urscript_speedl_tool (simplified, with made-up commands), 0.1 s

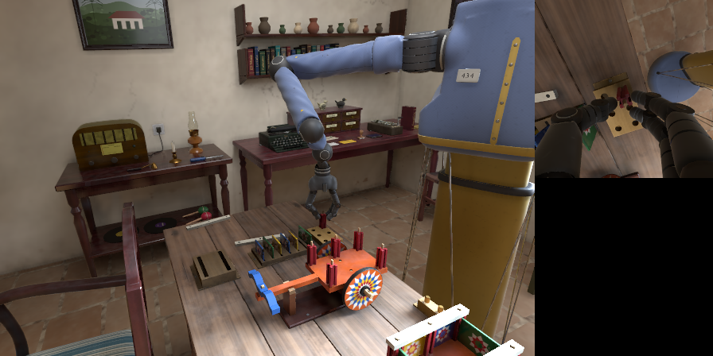R 202 588 1149, 3 100 2, 100 -3 2, 21, tips 0 -22 176, 15 21 178, -15 21 178. Base. Camera 676, -1 34 94, 100 4 0

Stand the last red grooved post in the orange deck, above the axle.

speedl(in_tool([0.002, 0.001, 0.005, 0.00, 0.00, 0.00]), a=5)
rq_move(229)
set_thumb([0.000, 0.038, 0.000])
set_index([0.000, -0.046, 0.001])
set_middle([0.000, -0.052, -0.001])
set_base([0.000, 0.000, 0.00])
